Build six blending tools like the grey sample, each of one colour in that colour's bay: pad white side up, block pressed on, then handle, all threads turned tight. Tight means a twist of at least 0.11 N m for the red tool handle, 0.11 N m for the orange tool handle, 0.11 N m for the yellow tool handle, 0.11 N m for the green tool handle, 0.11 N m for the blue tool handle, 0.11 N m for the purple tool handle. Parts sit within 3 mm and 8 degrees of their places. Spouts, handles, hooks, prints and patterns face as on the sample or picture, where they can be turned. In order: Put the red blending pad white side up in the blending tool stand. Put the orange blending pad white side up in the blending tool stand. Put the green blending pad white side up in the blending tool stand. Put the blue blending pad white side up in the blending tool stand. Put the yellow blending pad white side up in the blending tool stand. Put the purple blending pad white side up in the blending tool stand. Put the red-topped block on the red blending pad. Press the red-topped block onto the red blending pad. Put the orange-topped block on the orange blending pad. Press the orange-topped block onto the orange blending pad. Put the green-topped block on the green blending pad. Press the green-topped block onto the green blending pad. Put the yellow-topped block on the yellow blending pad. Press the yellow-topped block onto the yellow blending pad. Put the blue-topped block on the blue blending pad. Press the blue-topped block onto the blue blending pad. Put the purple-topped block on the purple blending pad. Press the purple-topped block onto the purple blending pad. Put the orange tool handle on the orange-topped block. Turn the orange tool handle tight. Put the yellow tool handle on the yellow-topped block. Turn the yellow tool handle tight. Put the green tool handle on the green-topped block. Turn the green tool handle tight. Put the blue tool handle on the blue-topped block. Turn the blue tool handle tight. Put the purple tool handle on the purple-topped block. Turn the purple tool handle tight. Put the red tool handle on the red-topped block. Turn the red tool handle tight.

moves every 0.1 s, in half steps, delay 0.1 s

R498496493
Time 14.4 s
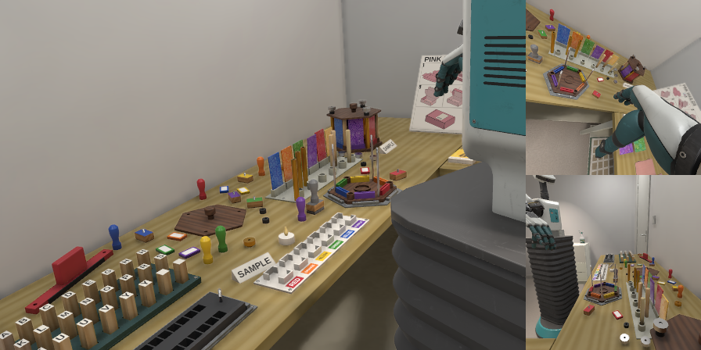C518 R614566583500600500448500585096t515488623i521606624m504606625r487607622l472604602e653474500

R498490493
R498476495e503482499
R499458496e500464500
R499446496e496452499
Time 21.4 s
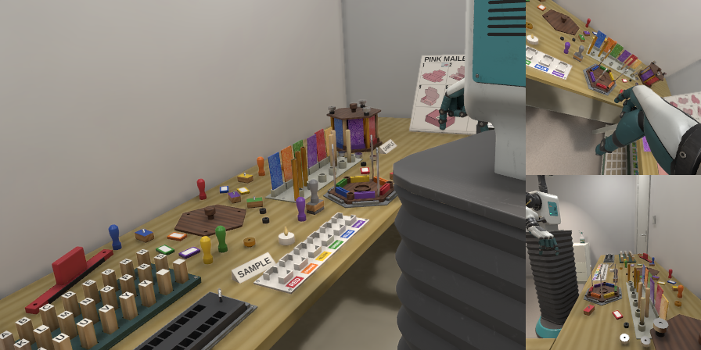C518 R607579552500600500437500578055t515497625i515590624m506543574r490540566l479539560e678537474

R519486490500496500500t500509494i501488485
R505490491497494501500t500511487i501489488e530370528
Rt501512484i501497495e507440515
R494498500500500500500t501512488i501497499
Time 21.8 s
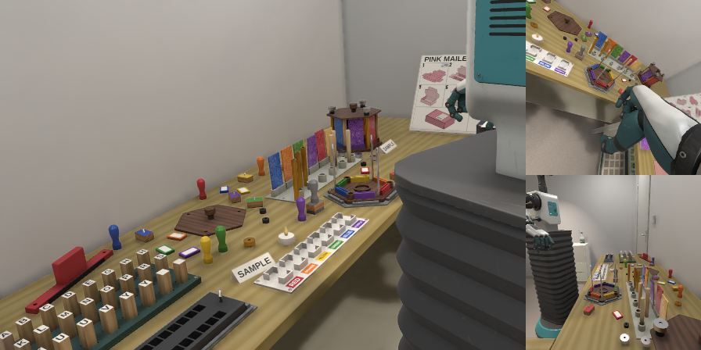C518 R611577550500600500435500576036t516508619i516576608m506543574r490540566l479539560e685515478

Rt499503500i500495499l500500499e500498500
Rt499496503i500499500
Rt500503498i500499500
Rt501513493i501492497m500500498r500500498l500501498
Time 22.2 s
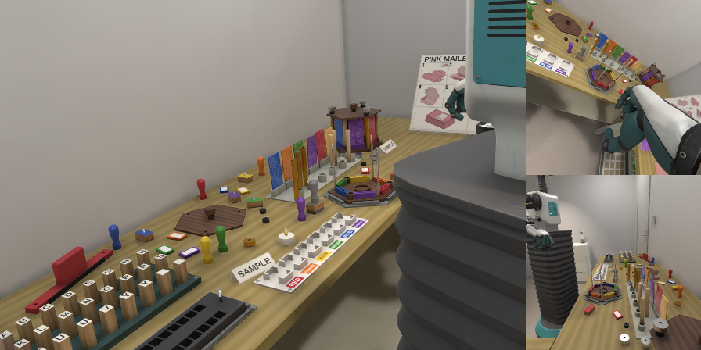C518 R610577550500600500435500576028t516515611i517573607m506543574r490540566l479539559e685514478

Rt502523490i503484493m500500497r500500497l501500497
Rt500500499i499502501m500500501r500500501l500500501
Rm500500502r500500502l500500502
Ri498510504l500500502 B501496503
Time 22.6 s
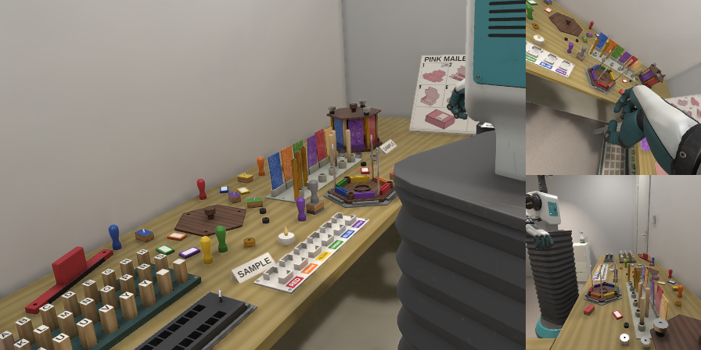C518 R610577550500600500435500576011t517528605i518566605m506543573r490540565l479539558e685514478

B503490509
B505483515
B507477520
B508471525
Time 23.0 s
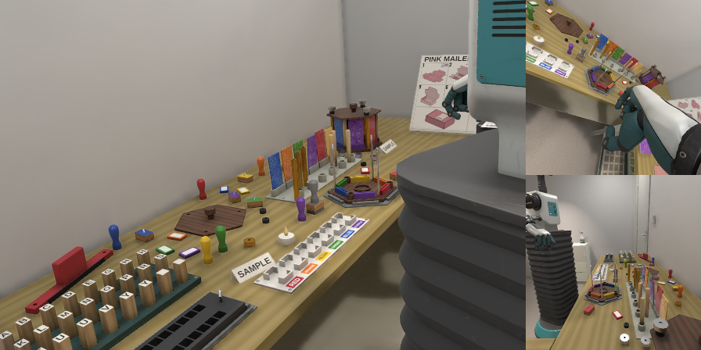C518 R609576553500600500433500574022t516521606i517573607m506543574r490540566l479539560e686514484

B510465529
B512460534
B514456538
B515452542
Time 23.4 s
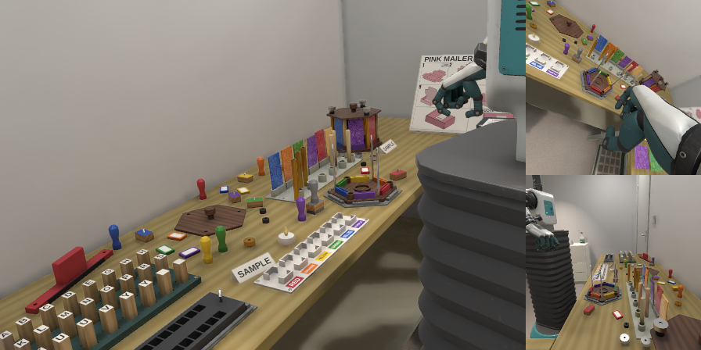C518 R607577569500600500426500567022t516521606i517573607m506543574r490540566l479539560e690514510

B516449545
B517446547
B518443549
B518442550
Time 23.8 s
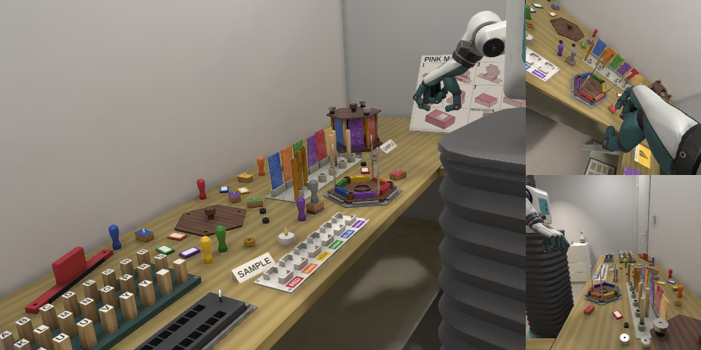C518 R599577589500600500418500557022t516521606i517573607m506543574r490540566l479539560e690514543

B518443550
B519442550
B519442550
B518444549
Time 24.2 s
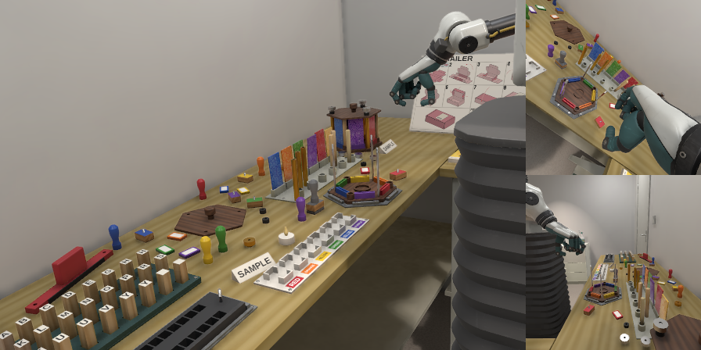C518 R591577607500600500411500546022t516521606i517573607m506543574r490540566l479539560e687514569

B517446548
B516448545
B515452542
B514456539
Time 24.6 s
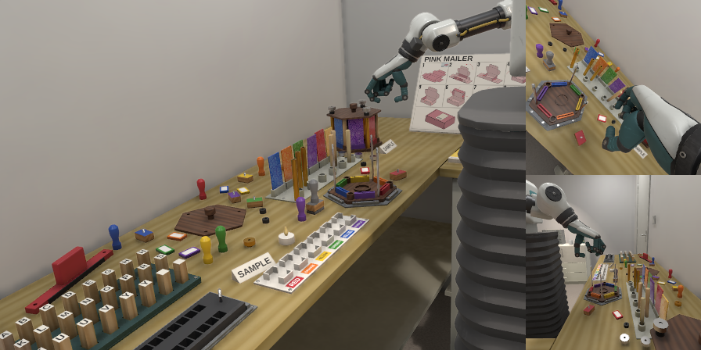C518 R576577628500600500405500531022t516521606i517573607m506543574r490540566l479539560e676514608

B512460535
B511465530
B509470526
B507476521
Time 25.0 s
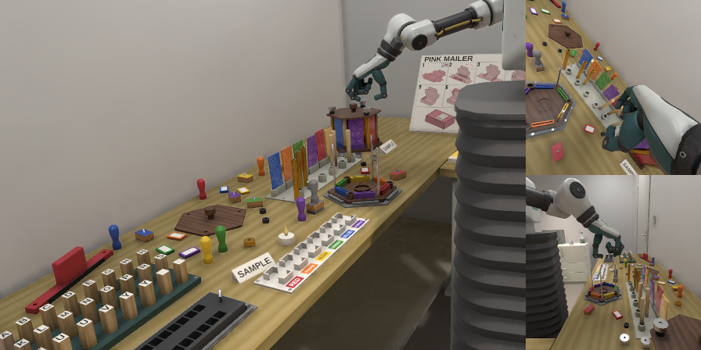C518 R567577638500600500403500523022t516521606i517573607m506543574r490540566l479539560e669514624

B505482515
B503489509
B501495504
hold
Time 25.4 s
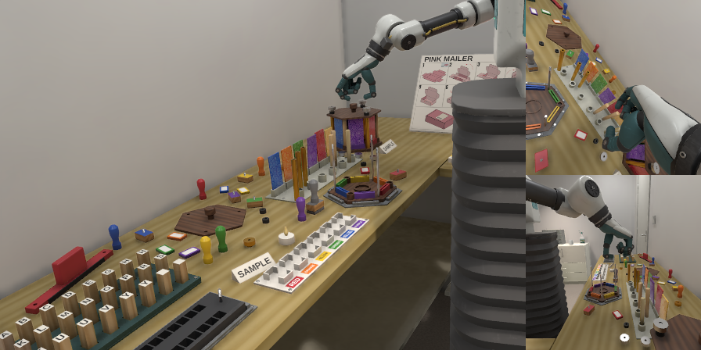C518 R561577644500600500402500518022t516521606i517573607m506543574r490540566l479539560e665514635

hold
hold
hold
hold
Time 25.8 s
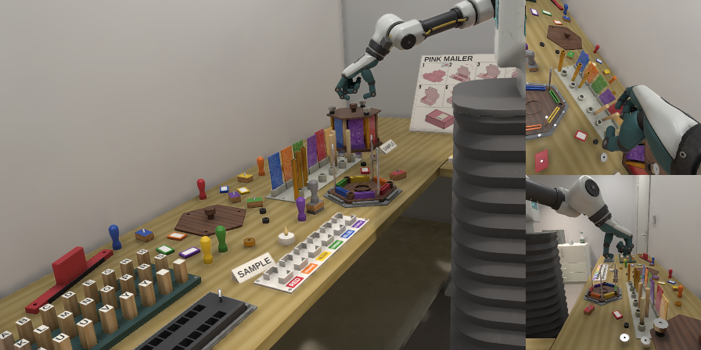C518 R561577643500600500402500518022t516521606i517573607m506543574r490540566l479539560e664514635

hold
hold
hold
R504522499500498500500
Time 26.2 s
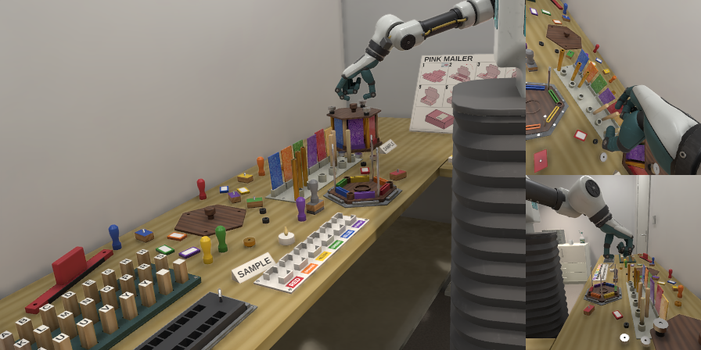C518 R561577644500600500402500518022t516521606i517573607m506543574r490540566l479539560e664514635

R509546503500496500500
R513572505500496500500
R516592508502494501500
R514608507
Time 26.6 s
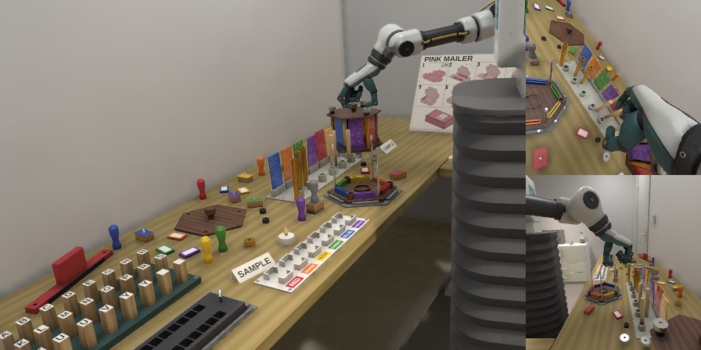C518 R563588645500600500401500515022t516521606i517573607m506543574r490540566l479539560e666536626

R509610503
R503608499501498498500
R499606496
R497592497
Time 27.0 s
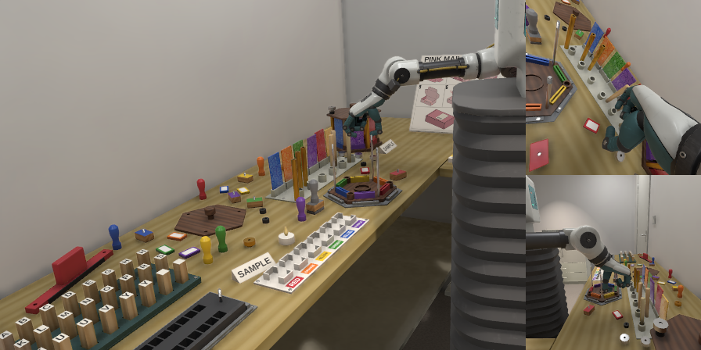C518 R565612646500600500401500513022t516521606i517573607m506543574r490540566l479539560e661558611

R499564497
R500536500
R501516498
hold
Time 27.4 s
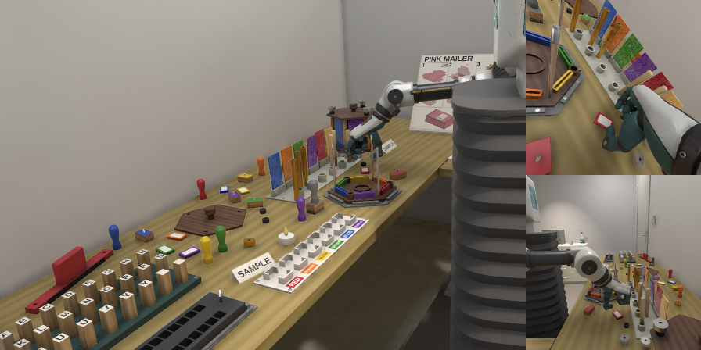C518 R565625646500600500401500513022t516521606i517573607m506543574r490540566l479539560e658563605

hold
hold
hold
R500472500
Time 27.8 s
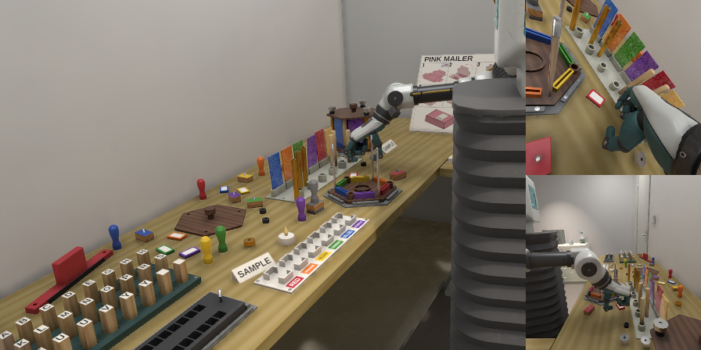C518 R565625646500600500401500513022t516521606i517573607m506543574r490540566l479539560e658563605

R500446500
R499416497
R496408494500504500500
R488438485500508500500
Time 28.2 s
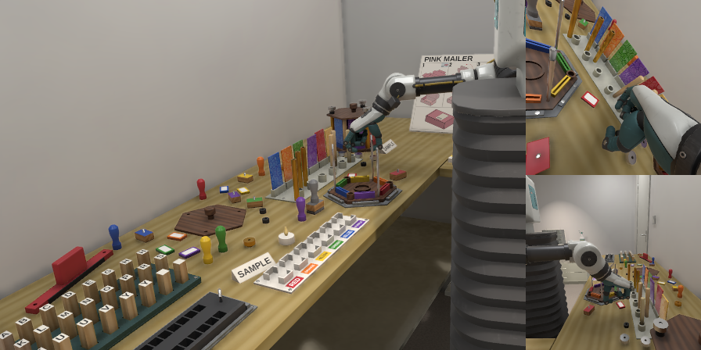C518 R565613646500600500401500513022t516521606i517573607m506543574r490540566l479539560e663555613

R482490479500512500500
R485546484
R493580491
R499578497
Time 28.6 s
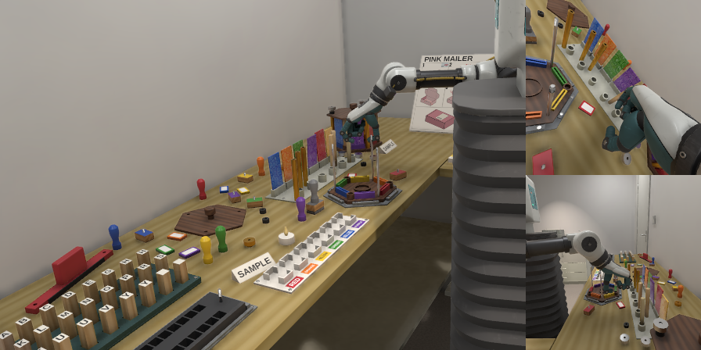C518 R563612643500600500402500519022t516521606i517573607m506543574r490540566l479539560e660560608

R501556498
R500528500
R499510497
hold
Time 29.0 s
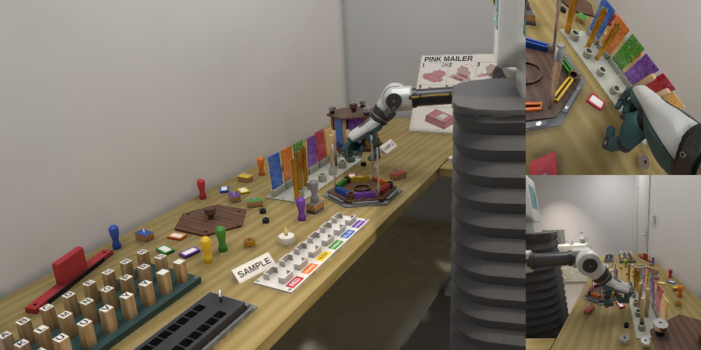C518 R562625643500600500402500519022t516521606i517573607m506543574r490540566l479539560e656566601

hold
hold
R501476498
R500450500
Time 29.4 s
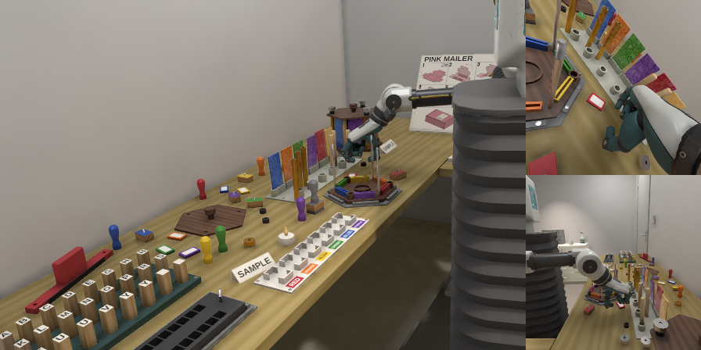C518 R562624643500600500402500519022t516521606i517573607m506543574r490540566l479539560e657566602

R498420499
R497404501
R493398513503496499500
R485404529507490498500
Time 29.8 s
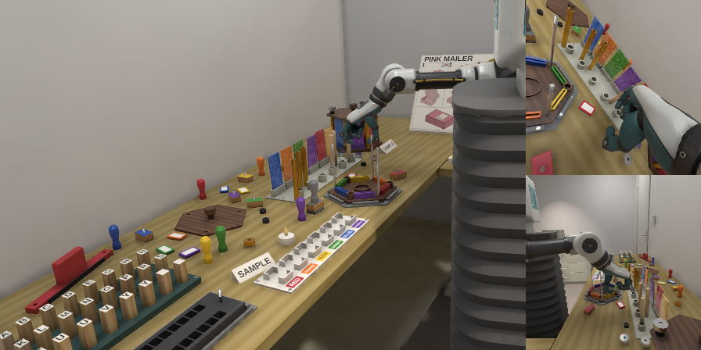C518 R562606644500600501402500518022t516521606i517573607m506543574r490540566l479539560e661556612

R474412548511482498500
R470426561513478498500
R470442561513480498500
R474454548511484500500
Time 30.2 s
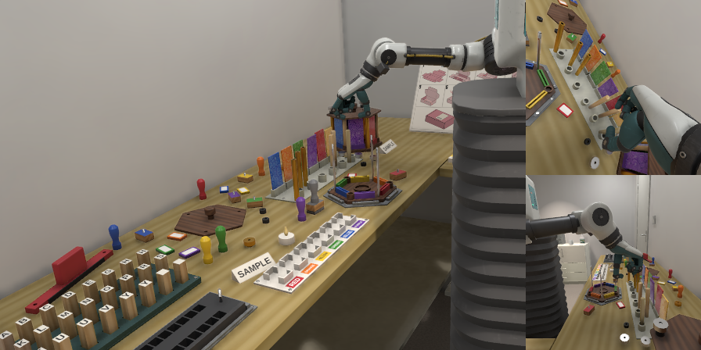C518 R557590656501599510400500505022t516521606i517573607m506543574r490540566l479539560e654548622

R485472524506490500500
R495488507
hold
hold
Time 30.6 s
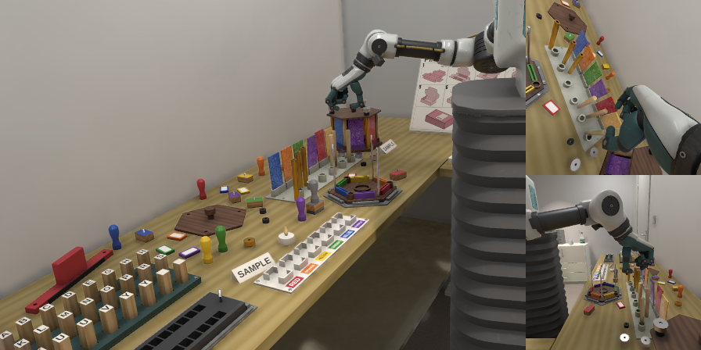C518 R555587660500599513400500500022t516521606i517573607m506543574r490540566l479539560e651548623

hold
hold
B501506496
B502518490
B504531483
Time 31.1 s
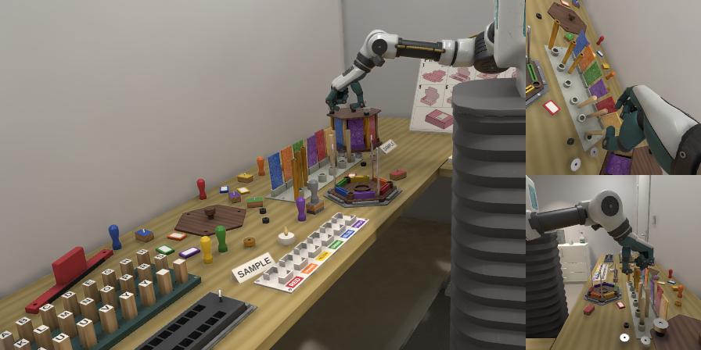C518 R556587660500599513400500501022t516521606i517573607m506543574r490540566l479539560e651548620

B506542477
B508551472
B510559468
B511563466
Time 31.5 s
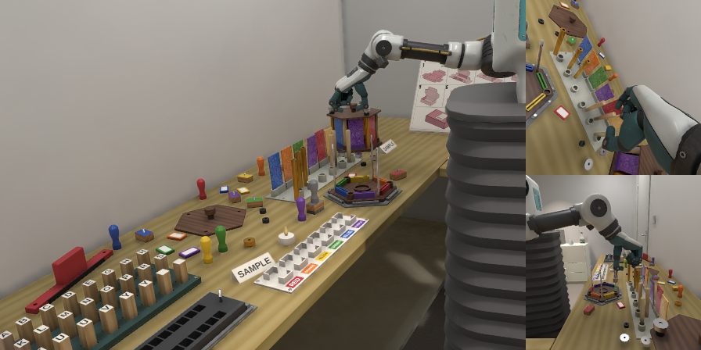C518 R557586647501599513400500508022t516521606i517573607m506543574r490540566l479539560e649548599

B511566464
B510564464
B510560465
B509555469
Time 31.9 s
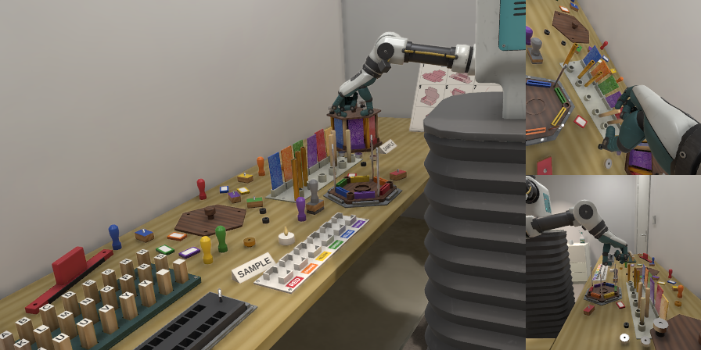C518 R557587630503599513402500519022t516521606i517573607m506543574r490540566l479539560e645548573

B507546474
B505537480
B504525486
B502512493
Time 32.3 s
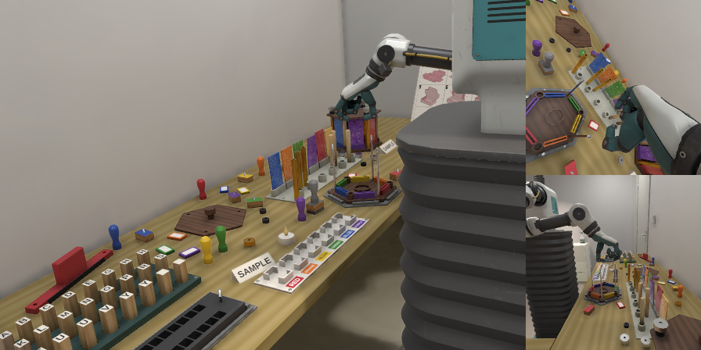C518 R556587618503599513403500526022t516521606i517573607m506543574r490540566l479539560e640547557

hold
hold
hold
hold
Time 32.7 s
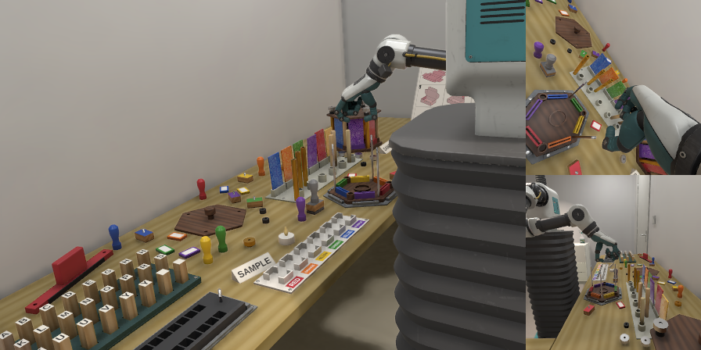C518 R557587618503599512404500526022t516521606i517573607m506543574r490540566l479539560e640547556

hold
hold
hold
hold
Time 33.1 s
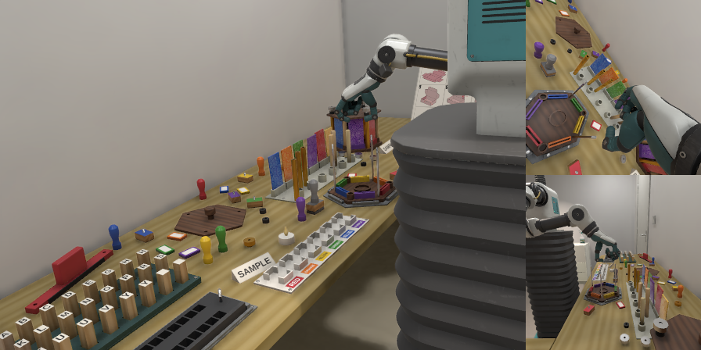C518 R556587617504599513403500526022t516521606i517573607m506543574r490540566l479539560e640548556

R502498501
hold
R499502504502498501500
R494518523507492498500
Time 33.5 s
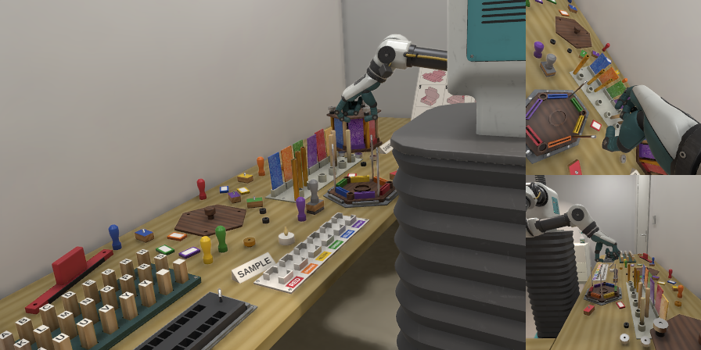C518 R557587617503599513404500526022t516521606i517573607m506543574r490540566l479539560e640547556

R490536545510486497500
R488554564514480496500
R488568570516478497500
R491584556513482498500
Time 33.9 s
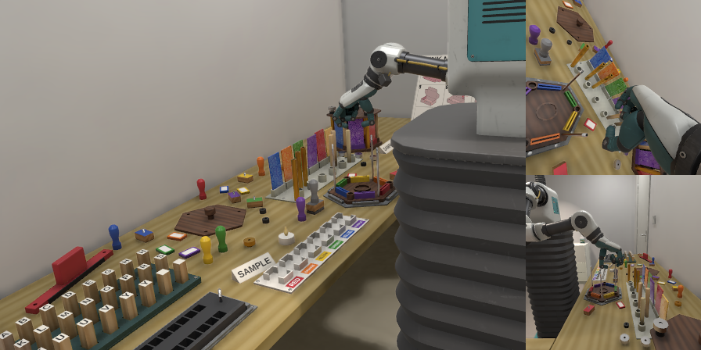C518 R555596629503598521401500515022t516521606i517573607m506543574r490540566l479539560e626554556

R495578532509488499500
R498546512
hold
R501496496
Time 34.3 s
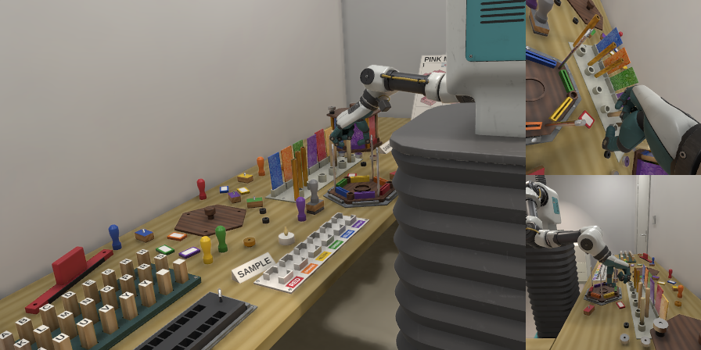C518 R554610636502597525400500508022t516521606i517573607m506543574r490540566l479539560e618556555

R503496497
R503498499
R501502498
R501506498
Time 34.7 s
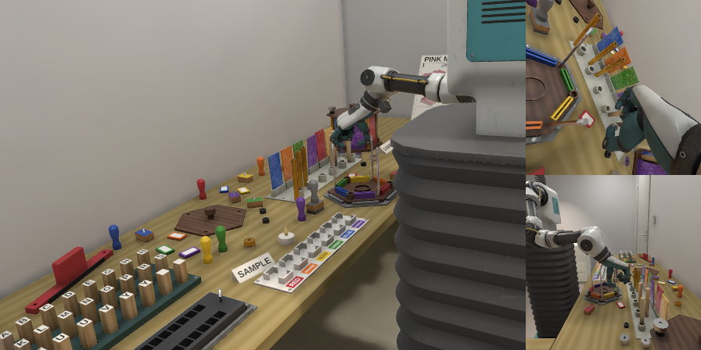C518 R554610636502597526400500508022t516521606i517573607m506543574r490540566l479539560e618556555

R499508497
R501506498
R501506498
R501508496
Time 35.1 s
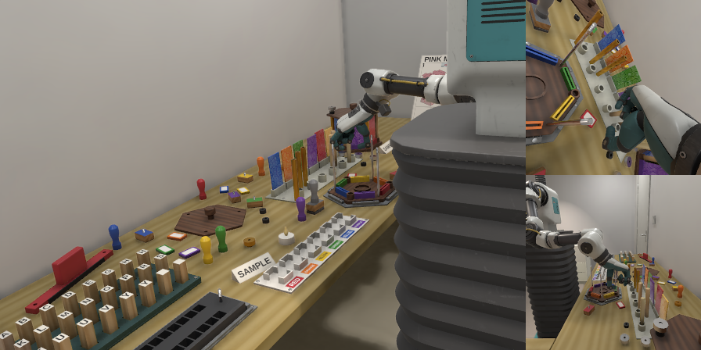C518 R554612636502597526400500508022t516521606i517573607m506543574r490540566l479539560e617557555

R499508496
R501508496
R501508498
R501510498
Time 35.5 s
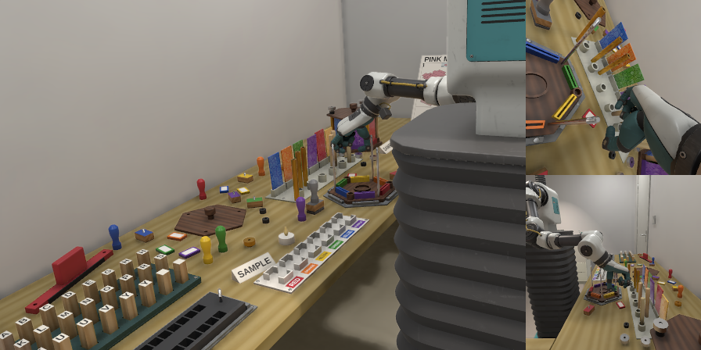C518 R554614636502597526400500508022t516521606i517573607m506543574r490540566l479539560e616557554

R499508497502500501500
R501508496
R501508496
R501508496
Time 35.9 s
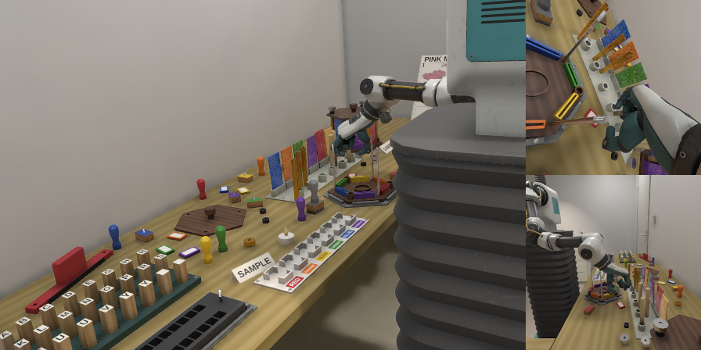C518 R554617636502596526400500508022t516521606i517573607m506543574r490540566l479539560e615558554

R501506498
R501508498
R501508498
R501508496
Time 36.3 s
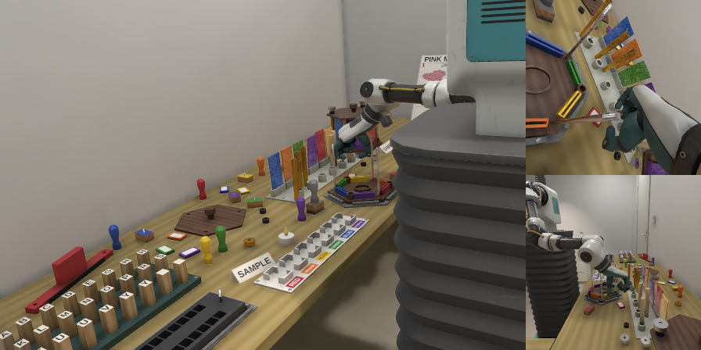C518 R555619636502596526400500508022t516521606i517573607m506543574r490540566l479539560e614558554

R499506496
R499508496
R499508497
R501508498
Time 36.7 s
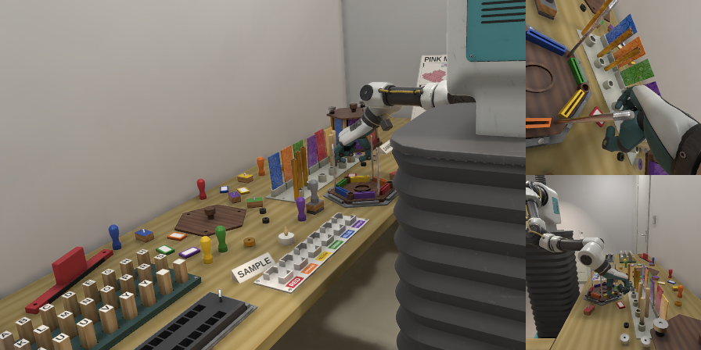C518 R555622636502596526400500508022t516521606i517573607m506543574r490540566l479539560e612558554

R501506498
R501508496
R499506497
R501504498
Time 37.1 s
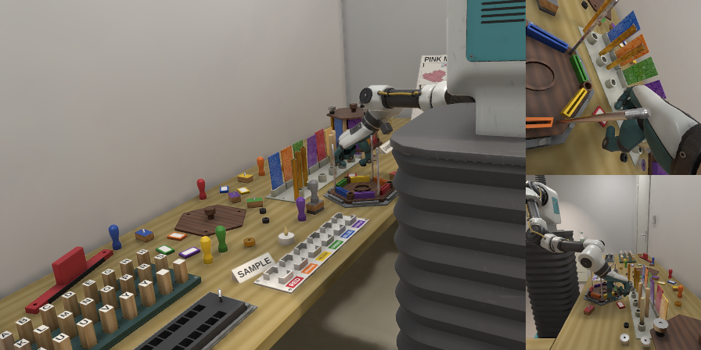C518 R555625636502596526400500508022t516521606i517573607m506543574r490540566l479539560e611558554

R501500498
hold
R499496496
hold
hold
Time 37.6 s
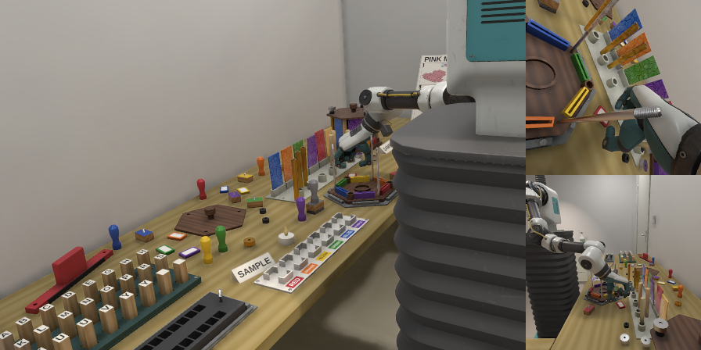C518 R555626636502596526400500508022t516521606i517573607m506543574r490540566l479539560e611558554

hold
hold
R501494496
hold
hold
R501496496
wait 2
R496506499
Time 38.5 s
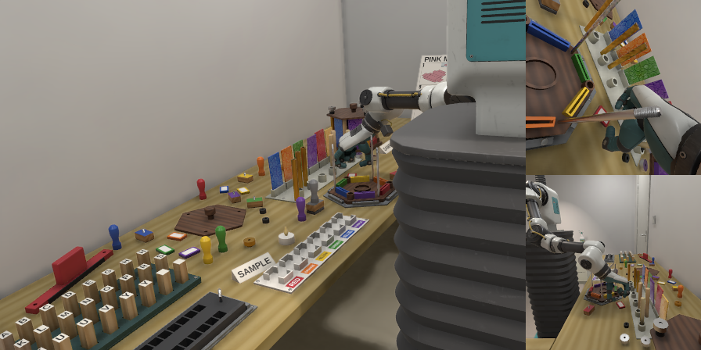C518 R555625636502596526400500508022t516521606i517573607m506543574r490540566l479539560e611558553

R493520502
R488530504
R490532505500500500500
R494530500
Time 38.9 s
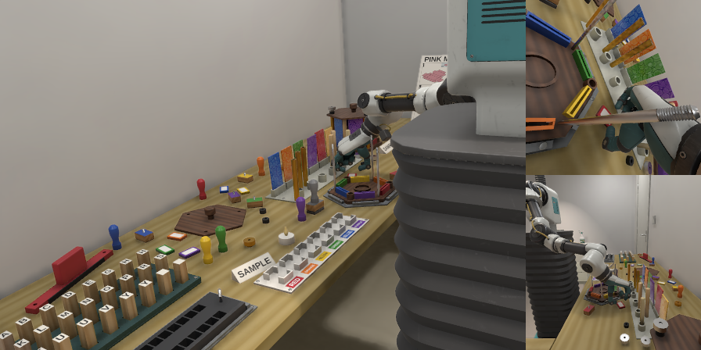C518 R553631637502597526400500508022t516521606i517573607m506543574r490540566l479539560e603556555

R497526497
R501516496
hold
Ri499502502
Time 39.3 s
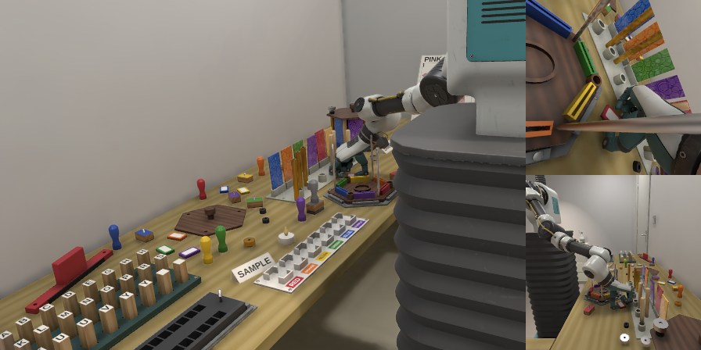C518 R552634637501596527400499508021t516521605i517572606m506543574r490540566l479539560e598553557

Rt501499501
Ri499503503
Rt501499502
R503508492i499503504
hold
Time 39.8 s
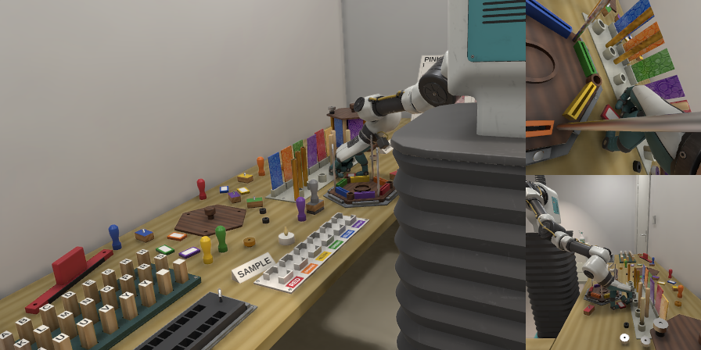C518 R552634637501596526400499508021t516521606i517571606m506543574r490540566l479539560e598553557

Ri499504504
hold
Ri499505504
Ri499506504
R504508495
R504506495
Ri499507503
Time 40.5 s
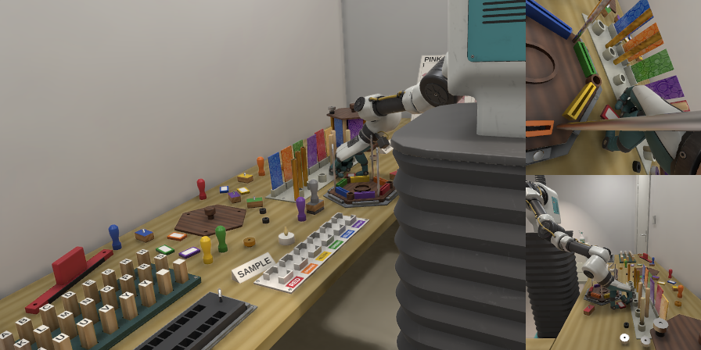C518 R552634637501596526400499508021t516521607i517571607m506543574r490540566l479539560e599553557

Rt501498501
Ri498507503
Rt501498501
hold
R502504494i499506503
hold
